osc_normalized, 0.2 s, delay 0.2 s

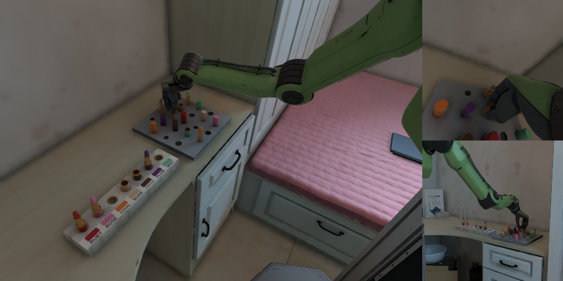R 562 -471 57, 0 0 -100, 63 -78 0, 9, tips 15 34 125, 24 57 126, 7 58 126, -10 40 66. Camera 370 276 601, 5 -74 -67, -99 -12 6

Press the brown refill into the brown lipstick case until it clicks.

[0.003, 0.000, 0.008, 0.000, 0.000, 0.000, 1.00, 0.005, 0.022, -0.009, -0.004, -0.008, -0.008, 0.003, -0.011, -0.005, 0.000, 0.000, -0.012]
